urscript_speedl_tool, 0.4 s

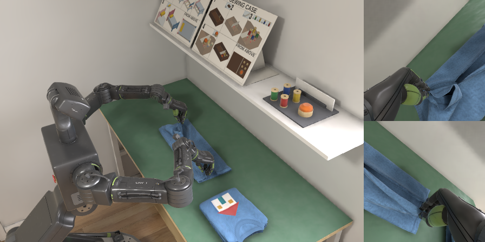R 33 1185 1240, 1 100 1, 90 -1 44, 0, tips 15 42 124, 22 55 127, 3 52 125, -12 48 122, -28 49 110. L -71 1152 1576, 0 100 1, -96 0 -27, 0, tips 13 -44 124, 22 -53 126, 3 -45 123, -12 -47 122, -27 -49 110. Base. Camera 1239, -3 59 81, 100 6 0

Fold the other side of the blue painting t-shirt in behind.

speedl(in_tool([0.000, 0.029, 0.034, 0.00, 0.00, 0.00]), a=5) # right
rq_move(255) # right
set_thumb([0.000, 0.000, 0.000]) # right
set_index([0.000, 0.000, 0.000]) # right
set_middle([0.000, 0.000, 0.000]) # right
set_ring([0.000, 0.000, 0.000]) # right
set_little([0.000, 0.000, 0.000]) # right
speedl(in_tool([-0.010, -0.066, 0.081, -0.01, 0.00, -0.04]), a=5) # left
rq_move(255) # left
set_thumb([0.000, 0.000, 0.000]) # left
set_index([0.000, 0.000, 0.000]) # left
set_middle([0.000, 0.000, 0.000]) # left
set_ring([0.000, 0.000, 0.000]) # left
set_little([0.000, 0.000, 0.000]) # left
set_base([0.000, 0.000, 0.000])
